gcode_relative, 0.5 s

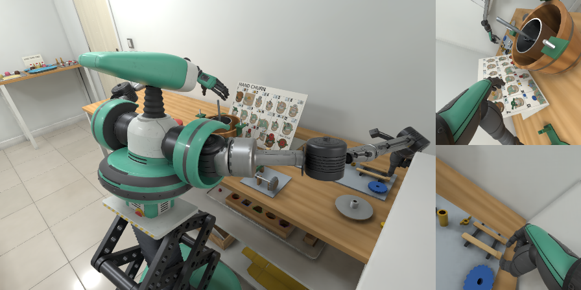R 583 -656 69, 2 7 -100, 99 -15 1, 16, tips 15 25 125, 15 69 126, 6 43 74, -10 40 66, -21 39 60. L 626 172 224, 45 -3 -89, 7 100 0, 96, tips 15 26 115, 21 -119 116, 4 -120 117, -13 -120 113, -27 -114 95. Base. Camera -348 -585 669, 67 53 -52, 58 -81 -9

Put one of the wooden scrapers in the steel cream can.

T1 G91 G1 X0.1 Y0.5 Z-33.0 A0.0 B0.5 C0.0 S15.8
